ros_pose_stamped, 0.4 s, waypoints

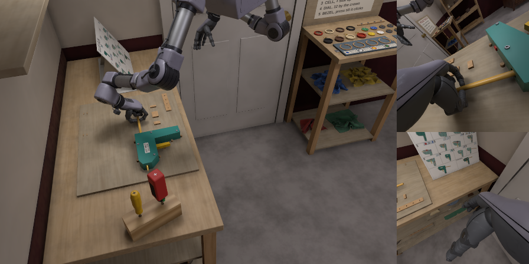R 222 -64 1049, -37 43 -82, 92 6 -39, 96, tips 15 -12 123, 26 105 124, 5 106 125, -16 106 122, -40 102 103. L 228 454 886, 0 -1 -100, 34 94 -1, 0, tips 15 -40 107, 22 -62 109, 5 -44 66, -12 -41 59, -27 -39 53. Base. Camera -706 1142 1846, 47 -57 -68, -79 -61 -4
right_pose: {position: {x: 0.2220, y: -0.0643, z: 1.0491}, orientation: {x: -0.686, y: -0.663, z: -0.019, w: 0.299}}
right_gripper: {position: 0.0960}
right_thumb: {thumb_x: 0.0150, thumb_y: -0.0121, thumb_z: 0.1231}
right_index: {index_x: 0.0259, index_y: 0.1054, index_z: 0.1244}
right_middle: {middle_x: 0.0050, middle_y: 0.1063, middle_z: 0.1253}
right_ring: {ring_x: -0.0161, ring_y: 0.1062, ring_z: 0.1217}
right_little: {little_x: -0.0397, little_y: 0.1020, little_z: 0.1032}
left_pose: {position: {x: 0.2281, y: 0.4537, z: 0.8863}, orientation: {x: -0.174, y: -0.985, z: 0.003, w: 0.001}}
left_gripper: {position: 0.0000}
left_thumb: {thumb_x: 0.0155, thumb_y: -0.0400, thumb_z: 0.1074}
left_index: {index_x: 0.0222, index_y: -0.0615, index_z: 0.1092}
left_middle: {middle_x: 0.0050, middle_y: -0.0437, middle_z: 0.0662}
left_ring: {ring_x: -0.0115, ring_y: -0.0411, ring_z: 0.0592}
left_little: {little_x: -0.0274, little_y: -0.0387, little_z: 0.0534}
base: {forward: 0.0000, left: 0.0000, turn_left: 0.000}

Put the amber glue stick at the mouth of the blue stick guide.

right_pose: {position: {x: 0.2220, y: -0.0643, z: 1.0492}, orientation: {x: -0.686, y: -0.663, z: -0.019, w: 0.299}}
left_pose: {position: {x: 0.2205, y: 0.4581, z: 0.8847}, orientation: {x: -0.178, y: -0.984, z: -0.003, w: 0.004}}
left_thumb: {thumb_x: 0.0159, thumb_y: -0.0418, thumb_z: 0.1066}
left_index: {index_x: 0.0224, index_y: -0.0589, index_z: 0.1082}
left_ring: {ring_x: -0.0114, ring_y: -0.0410, ring_z: 0.0590}
left_little: {little_x: -0.0271, little_y: -0.0388, little_z: 0.0534}
base: {forward: -0.0001, left: -0.0001, turn_left: 0.000}
